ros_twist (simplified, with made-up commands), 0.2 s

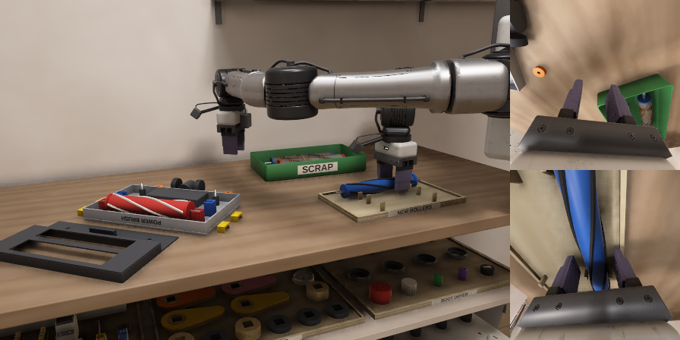R 288 108 31, 0 0 -100, 88 -47 0, 55. L 670 268 99, 1 -1 -100, 36 -93 1, 39. Base. Camera -124 1085 352, 64 -72 -27, -76 -65 -3

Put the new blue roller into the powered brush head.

right_twist: {linear: {x: 0.000, y: 0.000, z: 0.000}, angular: {x: 0.00, y: 0.00, z: 0.00}}
right_gripper: {position: 0.015}
left_twist: {linear: {x: 0.000, y: 0.000, z: 0.000}, angular: {x: 0.00, y: 0.00, z: 0.00}}
left_gripper: {position: 0.039}
cmd_vel: {linear: {x: 0.000, y: 0.000}, angular: {z: 0.00}}
